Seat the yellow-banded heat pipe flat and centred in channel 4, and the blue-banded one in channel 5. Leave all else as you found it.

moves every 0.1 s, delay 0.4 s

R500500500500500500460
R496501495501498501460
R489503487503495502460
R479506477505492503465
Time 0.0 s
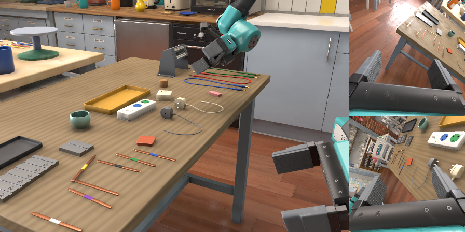C523 R513561504423530443472564572094 L531569348409535520511474596094

R472507469507488505500
R468509464509486505500
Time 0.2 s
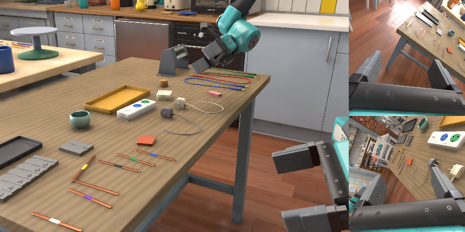C523 R513561503423530443472564572086 L531568348409535520511474596094

R467509463509486505500
R467509462509486506500
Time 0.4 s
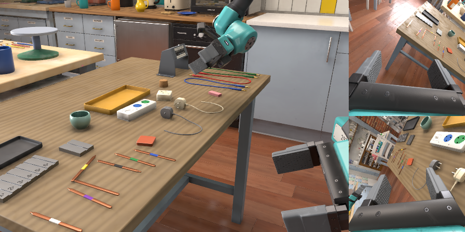C523 R509562500426531441467561572068 L531568348409535520511474596094

R468509464509487506500
R468509463509486505500
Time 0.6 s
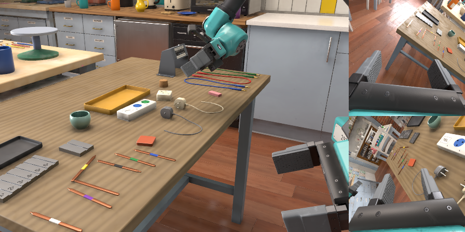C523 R503564492431531435458555572050 L531568348409535520511474596094

R468509464509486505500
R467510463509486506500
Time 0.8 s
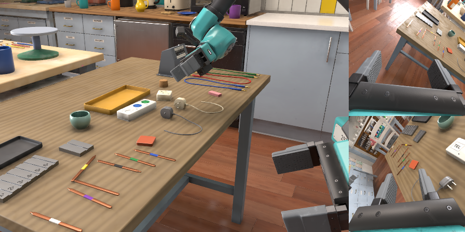C523 R495566484437533430448549570046 L531569348409535520511474596094

R467510463509487506500
R467510463509487506500
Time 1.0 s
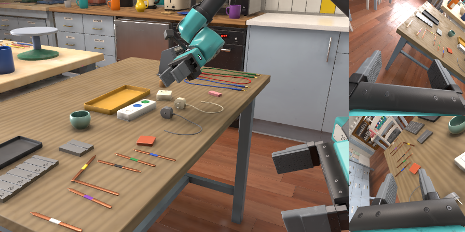C523 R488568476442536426439541568046 L531568348409535520511474596094

R468509464509486505500
R467510464509486505500
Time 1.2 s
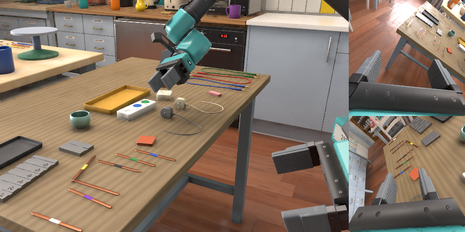C523 R481570468449539423430534563046 L531568348409535520511474596094

R467512464509486506500
R468514465509487506500
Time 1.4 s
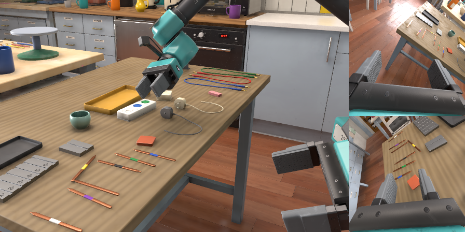C523 R474572460456542421423527557046 L531568348409535520511474596094

R469515465509487506500
R471516468508487505500
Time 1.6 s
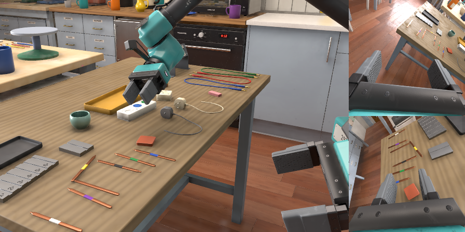C523 R467574452463546419416520550046 L531568348409535520511474596094

R474516473507489505500
R480513480505492504500
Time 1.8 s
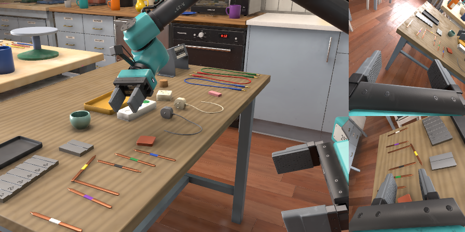C523 R460577444470550419410513542046 L531569348409535520511474596094

R487509486504495502500
R493505493502497501500
